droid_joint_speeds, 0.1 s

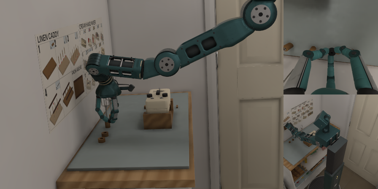R joints 2 59 40 -39 -108 -80, 637 -83 74, 3 0 -100, 35 94 2, 15, tips 0 -14 152, 17 10 153, -12 7 152. Torso joints 692. Base. Camera 311 1291 527, 13 -96 -25, -99 -12 -8

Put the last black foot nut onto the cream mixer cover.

[0.02, 0.00, -0.01, 0.00, 0.02, 0.00, 1.00, 0.000, 0.000, 0.000, 0.000, 0.000, 0.000, 0.000, 0.000, 0.000, 0.085, 0.000, 0.000, 0.00]
